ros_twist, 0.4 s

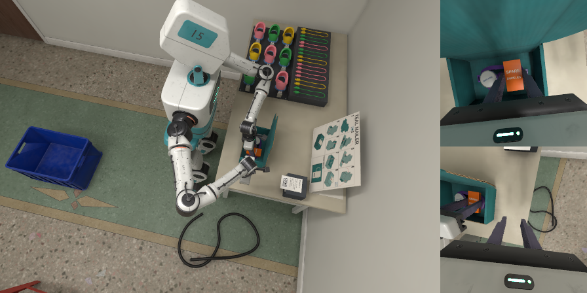R 379 -259 922, 6 17 -98, 0 -99 -17, 40. L 398 -69 830, 28 0 -96, -1 -100 0, 47. Base. Camera 313 -688 2159, -8 41 -91, 97 24 2

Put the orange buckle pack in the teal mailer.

right_twist: {linear: {x: 0.000, y: 0.000, z: 0.000}, angular: {x: 0.00, y: 0.00, z: 0.00}}
right_gripper: {position: 0.040}
left_twist: {linear: {x: 0.003, y: 0.000, z: -0.026}, angular: {x: 0.01, y: 0.00, z: -0.02}}
left_gripper: {position: 0.062}
cmd_vel: {linear: {x: 0.000, y: 0.000}, angular: {z: 0.000}}
